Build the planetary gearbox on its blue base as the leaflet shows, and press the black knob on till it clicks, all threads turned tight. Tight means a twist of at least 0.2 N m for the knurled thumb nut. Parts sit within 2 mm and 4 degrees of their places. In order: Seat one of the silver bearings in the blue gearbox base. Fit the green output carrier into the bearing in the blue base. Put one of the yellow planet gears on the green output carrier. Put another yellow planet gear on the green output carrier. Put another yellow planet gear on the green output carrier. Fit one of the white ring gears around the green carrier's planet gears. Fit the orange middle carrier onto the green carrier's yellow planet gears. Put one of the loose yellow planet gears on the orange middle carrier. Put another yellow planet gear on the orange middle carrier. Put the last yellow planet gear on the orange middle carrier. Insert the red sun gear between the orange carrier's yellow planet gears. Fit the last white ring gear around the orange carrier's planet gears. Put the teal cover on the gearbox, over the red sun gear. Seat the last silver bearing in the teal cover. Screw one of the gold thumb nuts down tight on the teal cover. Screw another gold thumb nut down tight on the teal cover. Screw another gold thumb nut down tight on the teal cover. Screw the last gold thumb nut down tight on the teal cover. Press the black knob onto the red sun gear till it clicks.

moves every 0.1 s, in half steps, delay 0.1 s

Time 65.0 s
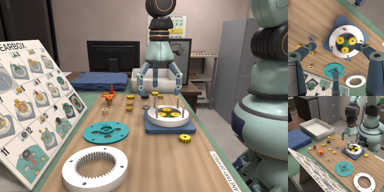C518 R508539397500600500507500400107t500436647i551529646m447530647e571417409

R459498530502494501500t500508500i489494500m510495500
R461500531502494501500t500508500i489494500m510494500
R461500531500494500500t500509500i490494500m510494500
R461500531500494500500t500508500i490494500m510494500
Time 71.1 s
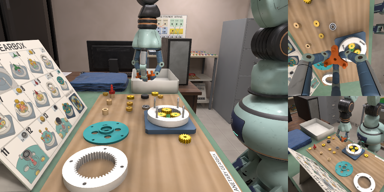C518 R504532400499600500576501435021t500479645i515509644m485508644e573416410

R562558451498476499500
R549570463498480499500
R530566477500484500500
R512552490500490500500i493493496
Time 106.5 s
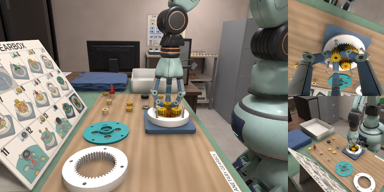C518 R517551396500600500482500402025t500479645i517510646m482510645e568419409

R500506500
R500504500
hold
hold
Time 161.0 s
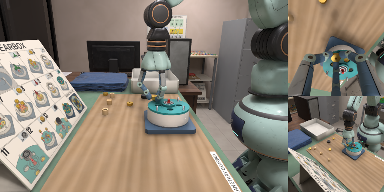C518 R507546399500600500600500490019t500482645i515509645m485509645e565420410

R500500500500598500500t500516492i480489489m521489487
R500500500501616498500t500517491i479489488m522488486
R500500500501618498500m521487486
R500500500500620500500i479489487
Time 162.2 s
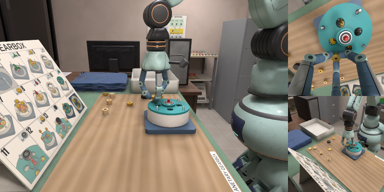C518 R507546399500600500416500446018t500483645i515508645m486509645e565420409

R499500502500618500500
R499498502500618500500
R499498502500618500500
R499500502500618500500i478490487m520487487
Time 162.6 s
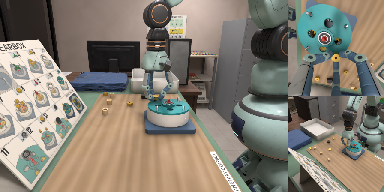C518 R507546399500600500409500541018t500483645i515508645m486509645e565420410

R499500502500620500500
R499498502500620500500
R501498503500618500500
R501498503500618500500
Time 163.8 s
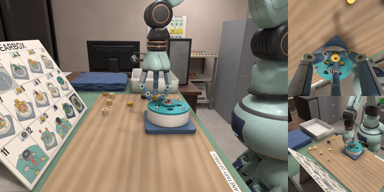C518 R507546399500600500592500539024t500479646i517509645m483510645e566420410

hold
R500492500500450500500t500501500m500499499
R498486499500402500500
R498490499500384500500
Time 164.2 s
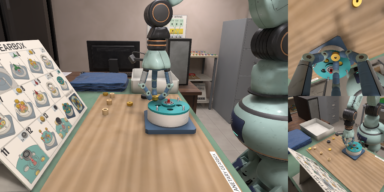C518 R507544399500600500573500569024t500479646i517509645m483509645e567419410

R498498499500380500500
R500500500500378500500t500499500i502501501m498501501
R500500500500380500500t500497501i503502502m497502502
R500500500500380500500
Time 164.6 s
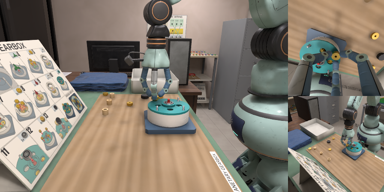C518 R507544399500600500503500600025t500479646i518510645m482509645e567419410

R499500502500380500500i502502501m498502501
R499500502500382500500
R500500500500382500500t500499500
R500500500500380500500
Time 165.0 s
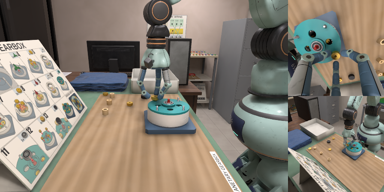C518 R507544399500600500424500565031t500477646i520512647m480511646e567419410

R500500500498378499500m499500500
R500500500498380499500
R500500500500380500500
R500500500500380500500
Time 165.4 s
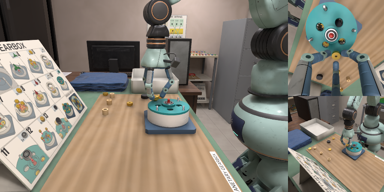C518 R507544399500600500402500481032t500476646i520512647m479512646e567419410

R500500500500380500500
R500500500500382500500
R500500500500380500500
R500500500500380500500
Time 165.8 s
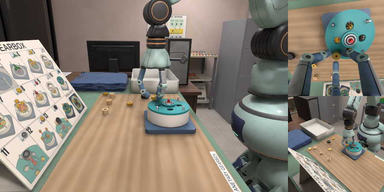C518 R507544399500600500464500407032t500476646i520512647m479512646e566419410

R500500500500382500500
R500500500500380500500
R500500500499380502500
R500504500499380502500
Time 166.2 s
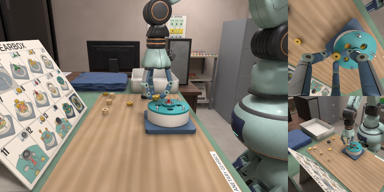C518 R507544399500600500540500408032t500476646i520512647m479512646e566420410

R500506500500380500500t500504500i496497500m504498500
R500506500500380500500
R500506500500388500500t500504500i496498500
R500504500500430500500t500504500i496498500m504498500
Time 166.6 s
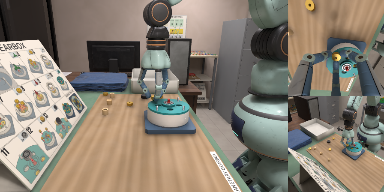C518 R507545399500600500597500474025t500479646i518510647m482510646e566420410

R500500500t500502499i496498498m504498498
R500498500500496500500t500507496i489494494m511494494
Rt500512494i483490490m517491490
Rt500513494i483490490m517491490
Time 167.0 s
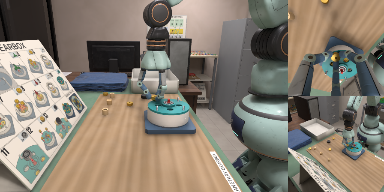C518 R507546399500600500600500494020t500482645i515509646m484509646e566420409

hold
R500498500
hold
R500496500
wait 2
R500498500500550500500
R500498500500600500500
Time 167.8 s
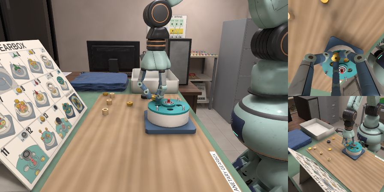C518 R507546399500600500599500490019t500483645i515508646m484509645e566420409

R500496500500618500500t500512494i482490489m517489490
R500496500500620500500t500514492i480489487m519488488
R500498500500620500500t500516491i477488485m522486486
R500498500500620500500
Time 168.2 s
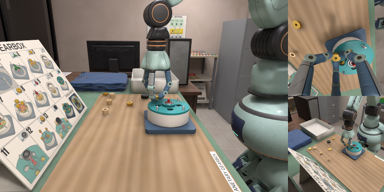C518 R507546399500600500556500417019t500483645i515508646m485509645e566420410

R500496500500620500500
R500496500501618498500
R500498500501620498500
R500498500500622500500
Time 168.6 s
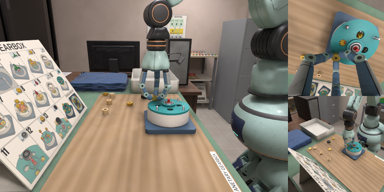C518 R507546399500600500471500404018t500483645i515508646m485509645e566420409

R500496500500620500500
R500498500500620500500
R500498500500620500500
R500496500500620500500
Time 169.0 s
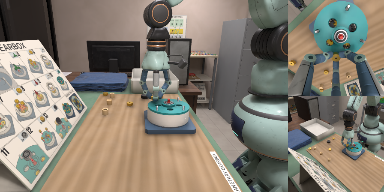C518 R507546399500600500407500463018t500483645i515508646m485509645e566420409

R500498500500620500500
R500498500500618500500
R500498500500620500500
R500498500501620498500
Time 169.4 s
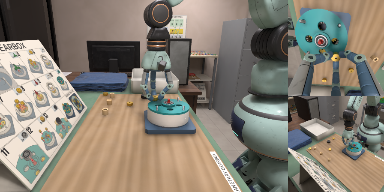C518 R507546399500600500413500549018t500483645i515508646m485508645e566420409

R500496500500620500500
R500498500500622500500
R500498500500620500500
R500498500500618500500
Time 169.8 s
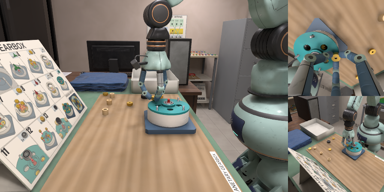C518 R507546399500600500484500599018t500483645i515508646m485508645e565420409

R500498500500620500500
R500498500500620500500t500512494i482491489m517490490
R500498500500618500500t500504498i494497497m506496497
R500498500500612500500t500499500i501500500m499500500
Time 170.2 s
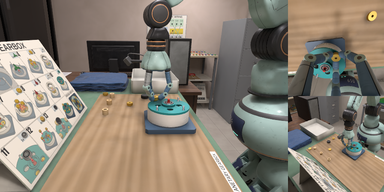C518 R507546399500600500567500574019t500483645i515508646m484509645e565420409

R500498500500568500500t500497500i503501500m497501500
R500498500500526500500t500497500i502501500m498501500
hold
Rt500500499
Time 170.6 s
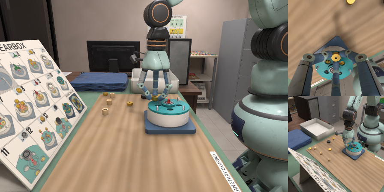C518 R507546399500600500592500540025t500480645i517509646m482510646e566420410

Rt500501500
Rt500499501i502502500m499501500
Rt500498501i503502500m498501500
R500502500t500497501
Rm498501501
Rt500498501i501501501
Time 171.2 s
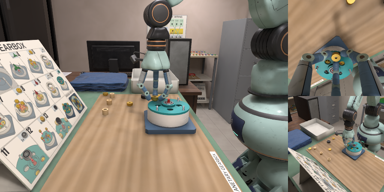C518 R507546399500600500592500540030t500478646i520511646m480511646e566420410

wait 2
R500494500500450500500
R500488500500400500500
R500490500500384500500
R502496501500382500500
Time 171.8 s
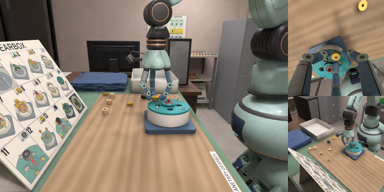C518 R507544399500600500571500570032t500476647i521512647m479512647e566420410

R500500500500380500500
R500500500500380500500
R500500500500380500500
R500500500500380500500
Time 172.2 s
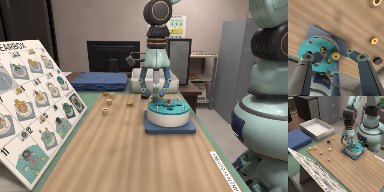C518 R507544399500600500491500600032t500476647i521512647m479512647e567419410

R500500500500382500500
R500500500498380499500
R500500500498378499500
R500500500500382500500
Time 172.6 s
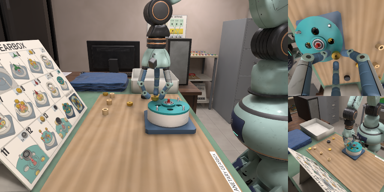C518 R507544399500600500416500554032t500476647i521512647m479512647e567419410

R500500500500380500500
R500500500500380500500
R500502500500382500500
R500500500500380500500
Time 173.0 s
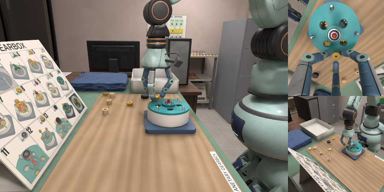C518 R507544399500600500409500459032t500476647i521512647m479512647e567419410

R500500500500380500500
R500500500500382500500
R500500500500380500500
R500500500500380500500
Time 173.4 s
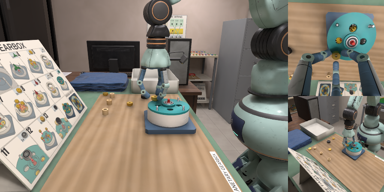C518 R507544399500600500465500406032t500476647i521512647m479512647e567419410

R500500500500382500500
R500500500500382500500
R500504500500380500500
R500506500500380500500t500505500i495497500m505497500
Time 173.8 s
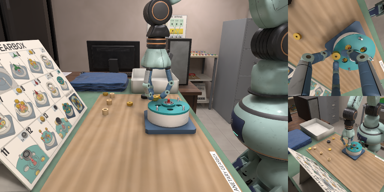C518 R507544399500600500551500414032t500476647i521512647m479512647e567419410

R500506500500380500500
R500504500500388500500t500506500i495497500m505497500
R500504500500430500500t500503499i496498498m504498498
Rt500509496i489493494m512494494
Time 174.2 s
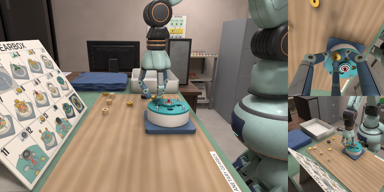C518 R507545399500600501599500484024t500480647i517510647m483509647e566420409

R500500500499496502500t500515492i480489488m520489488
Rt500519490i477486485m524487485
Rm524487484
Ri477487485
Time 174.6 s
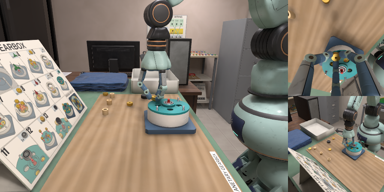C518 R507546399499600500600501496019t500483646i515509646m485508646e566420409

hold
Rm523487485
R500496500
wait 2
R500496500500550500500
R499498502500600500500
R499498502500618500500
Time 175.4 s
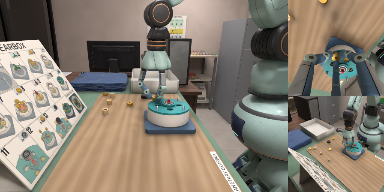C518 R507546399499600500598501481019t500483646i515508646m485508646e566420409

R500496500500620500500
R500498500500620500500
R499498502498618499500
R499496502498620499500
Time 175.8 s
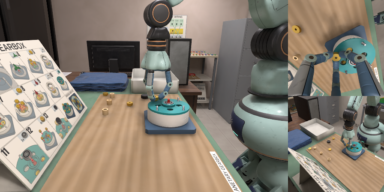C518 R507546399500600500547501412018t500483646i515509646m485509646e566420409

R500498500500620500500
R500498500501620498500
R499496502500620500500
R499498502500620500500
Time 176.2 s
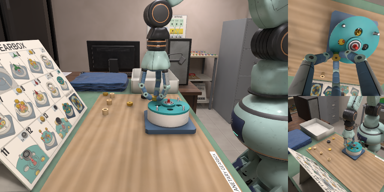C518 R507546399500600500461500408018t500483646i515509646m485509646e565420409

R502498501500620500500
R502498501500618500500
R500498500500618500500
R500498500500620500500
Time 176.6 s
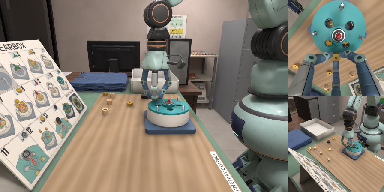C518 R507546399500600500404500473018t500483646i515508646m485509646e566420410

R502498501500618500500
R502498501500618500500
R500498500500622500500
R500498500500620500500i476487484m522486485
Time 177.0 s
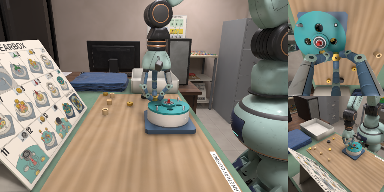C518 R507546399500600500419500558018t500483646i515508646m485509646e566420410

R500498500500618500500
R500498500500620500500
R500498500500620500500
R502498501500620500500
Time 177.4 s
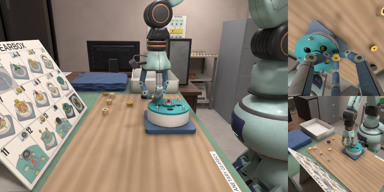C518 R507546399500600500494500600018t500483646i515509646m485508646e566420409

R500498500500618500500t500514493i482490489m517489489
R500498500500620500500t500505498i493497497m506496497
R500498500500612500500t500499500i501500500m499501500
R500498500500570500500t500497500i503501500m498502500
